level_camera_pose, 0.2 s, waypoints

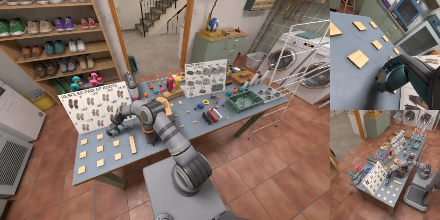R -363 720 383, -3 100 -1, -93 -3 -36, 38, tips 12 13 105, 18 65 105, 3 61 105. Base. Head -22 50. Camera 741, 0 77 64, 100 0 0
R409680346497600499407497464038t500500500i500500500m500500500 B500500500 E500500

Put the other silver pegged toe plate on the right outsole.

R410676346497600499407497464023t501506499i500497500m500499500
